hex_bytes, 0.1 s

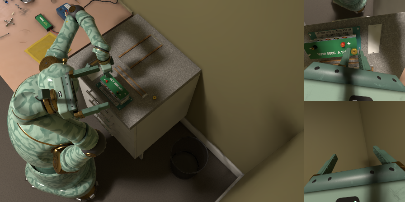R -115 763 424, 95 -10 29, 29 2 -96, 110. L -187 1415 874, 1 100 -1, -39 1 92, 25. Base. Camera 1508, 4 89 45, 100 -4 0

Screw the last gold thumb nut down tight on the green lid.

8008008008008008000007BE7C57DE800800800C4A800800800
